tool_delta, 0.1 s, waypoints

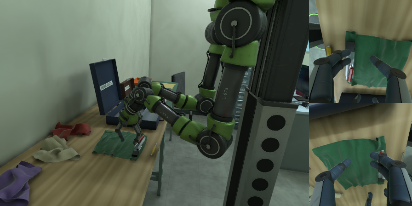R -110 451 996, 0 100 -6, 96 -1 -27, 45, tips 0 -31 146, 12 31 147, -12 31 147. L -103 457 822, 1 100 1, -98 1 18, 44, tips 0 30 145, 12 -31 146, -12 -30 146. Base. Camera 1356, 1 31 95, 100 -5 0

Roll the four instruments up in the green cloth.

R505510494500500500494t500505499i500497499m500496499 L496471494504497502496t500495499i500504499m500504499 B500500500
